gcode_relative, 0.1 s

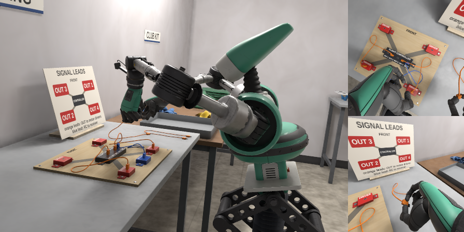R 547 -104 106, 37 36 -85, 69 -73 -1, 3, tips 18 34 106, 20 57 108, 7 45 63, -10 42 56, -22 42 51. L 502 64 152, -23 -68 -70, -38 -59 71, 12, tips 17 -28 107, 17 -66 108, 6 -43 74, -10 -40 66, -21 -39 60. Base. Camera 46 1324 419, 24 -95 -19, -96 -26 8

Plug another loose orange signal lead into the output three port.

T1 G91 G1 X-0.9 Y20.3 Z2.4 A0.6 B-2.2 C3.7 S0.0
T2 G91 G1 X0.0 Y0.0 Z0.0 A0.0 B0.0 C0.0 S11.5
